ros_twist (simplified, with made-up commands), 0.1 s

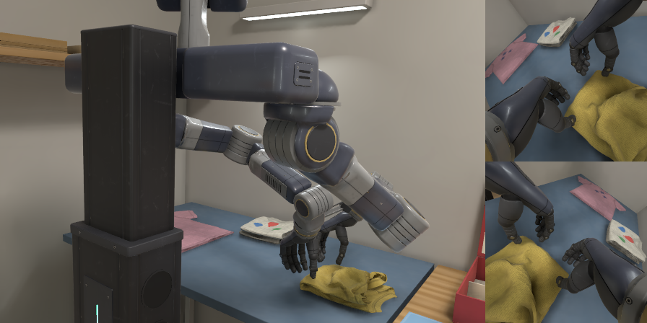R 489 -95 49, -21 -11 -97, -21 98 -7, 36, tips 15 21 124, 21 72 125, 4 72 125, -13 73 121, -27 75 110. L 380 -87 49, 12 -16 -98, -54 -84 7, 36, tips 15 -21 124, 21 -72 125, 4 -72 125, -13 -73 122, -28 -75 110. Base. Camera -531 -559 484, 78 60 -16, 61 -79 4

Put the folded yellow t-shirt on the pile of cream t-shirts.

right_twist: {linear: {x: 0.006, y: 0.001, z: -0.043}, angular: {x: 0.00, y: 0.00, z: 0.00}}
right_gripper: {position: 0.036}
right_thumb: {thumb_x: 0.000, thumb_y: 0.000, thumb_z: 0.000}
right_index: {index_x: 0.000, index_y: 0.000, index_z: 0.000}
right_middle: {middle_x: 0.000, middle_y: 0.000, middle_z: 0.000}
right_ring: {ring_x: 0.000, ring_y: 0.000, ring_z: 0.000}
right_little: {little_x: 0.000, little_y: 0.000, little_z: 0.000}
left_twist: {linear: {x: 0.008, y: 0.010, z: -0.038}, angular: {x: 0.00, y: 0.00, z: 0.00}}
left_gripper: {position: 0.037}
left_thumb: {thumb_x: 0.000, thumb_y: 0.000, thumb_z: 0.000}
left_index: {index_x: 0.000, index_y: 0.000, index_z: 0.000}
left_middle: {middle_x: 0.000, middle_y: 0.000, middle_z: 0.000}
left_ring: {ring_x: 0.000, ring_y: 0.000, ring_z: 0.000}
left_little: {little_x: 0.000, little_y: 0.000, little_z: 0.000}
cmd_vel: {linear: {x: 0.000, y: 0.000}, angular: {z: 0.00}}
